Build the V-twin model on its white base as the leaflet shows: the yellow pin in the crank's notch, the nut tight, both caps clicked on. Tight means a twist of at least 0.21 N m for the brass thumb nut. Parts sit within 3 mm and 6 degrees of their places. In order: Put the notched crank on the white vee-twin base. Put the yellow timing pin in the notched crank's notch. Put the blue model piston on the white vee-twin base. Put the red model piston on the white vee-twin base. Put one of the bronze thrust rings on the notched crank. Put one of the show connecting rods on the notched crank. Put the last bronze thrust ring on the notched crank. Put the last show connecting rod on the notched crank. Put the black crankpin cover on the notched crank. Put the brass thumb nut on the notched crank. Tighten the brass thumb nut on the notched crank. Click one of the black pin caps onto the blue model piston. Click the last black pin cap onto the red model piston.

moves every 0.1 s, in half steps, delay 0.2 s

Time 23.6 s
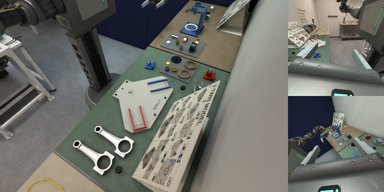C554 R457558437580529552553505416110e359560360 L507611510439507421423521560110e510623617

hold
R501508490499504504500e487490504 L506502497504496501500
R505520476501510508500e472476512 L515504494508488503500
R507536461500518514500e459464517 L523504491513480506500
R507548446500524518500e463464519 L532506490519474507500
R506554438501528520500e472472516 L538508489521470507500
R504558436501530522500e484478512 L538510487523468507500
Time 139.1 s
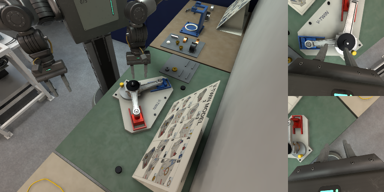C554 R414625347520591464412500452044e345544357 L495642386501597476401499489050e537552437

L581528561510476503500
L581528561510476503500
L583528561512476504500
L583526561512478504500e549512557
L581526561512478502500
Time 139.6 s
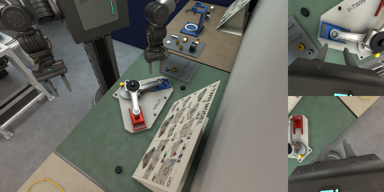C554 R414625347520591464412500452044e345544358 L517649402502599486406497467050e554557450

L581526561510476501500
L579526561510476503500
L577526559510478503500
L562522547510482503500
L544514534508488501500
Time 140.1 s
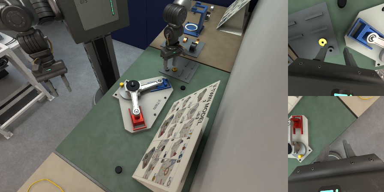C554 R414625347520591464412500452044e345544357 L538656419501600495415498448050e567561467

L522506517
L505502505500498500500
hold
hold
hold
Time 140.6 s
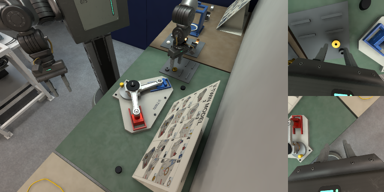C554 R414625347520591464412500452044e345544357 L546659425500600499419499441050e571564475

hold
hold
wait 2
L500524500500500498500
L500546498e496526481
L502552498e496524483
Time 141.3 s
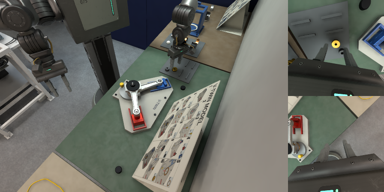C554 R414625347520591464412500452044e345543357 L546661425500600499419500441050e571565474

L502540498e499520492
L500524502e499518494
L500506502500500500500
hold
L500500500500500500460
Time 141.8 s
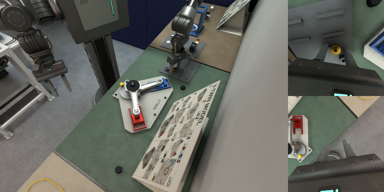C554 R414625347520591464412500452044e345544358 L546669425500600500419500441050e571570472

L500500500500500500460
L500500500500500500460
L500500500500500500460
hold
hold
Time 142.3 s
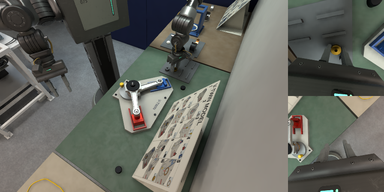C554 R414625347520591464412500452044e345544357 L546669425500600500419500441031e571570472

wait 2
L494476497500496500500
L485456490500492500500
L467450475500482500500
L448458463500470500500
L439466456502464500500
